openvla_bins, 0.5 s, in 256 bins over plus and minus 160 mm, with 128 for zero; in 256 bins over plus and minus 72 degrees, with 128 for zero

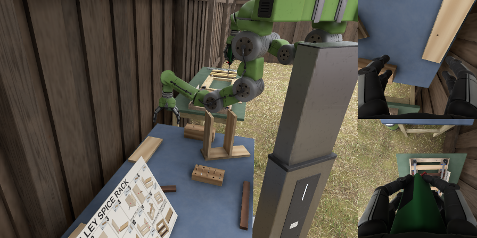R 355 -418 1652, -7 88 47, -96 -18 20, 18, tips 20 -16 145, 18 18 145, -18 18 145, -18 -18 145. L -71 5 1393, -5 87 49, -100 -6 1, 117, tips 19 67 147, 18 -67 146, -18 -66 147, -18 66 147. Base. Camera 790, 3 -90 -43

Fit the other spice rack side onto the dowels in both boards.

128 128 128 128 128 128 6 128 128 128 128 128 128 128 128 128 128 128 128 60 193 96 124 144 135 237 128 128 128 128 128 128 128 128 128 128 128 128 128 128 128
